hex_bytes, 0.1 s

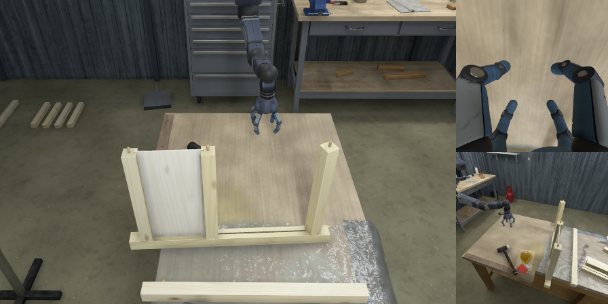R 153 1000 1371, 0 100 0, 78 0 -63, 95, tips 0 -58 147, 53 0 147, 0 53 147, -53 0 147. Base. Camera 1100, 0 64 77, 100 1 0

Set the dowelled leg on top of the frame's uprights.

7FD8038098008008005CE80082E801800800800800800800800800800800800800
